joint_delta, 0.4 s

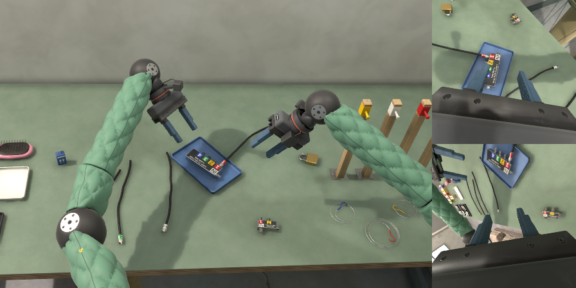R joints 88 19 -70 83 107 -76 58, 839 147 1042, -8 62 -78, 7 -78 -62, 50. L joints 82 39 -63 53 121 -113 84, 932 372 964, -38 -65 -66, -85 53 -3, 56. Torso joints 508. Camera -135 227 2099, 67 3 -74, 12 -99 7

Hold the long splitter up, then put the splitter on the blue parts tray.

done
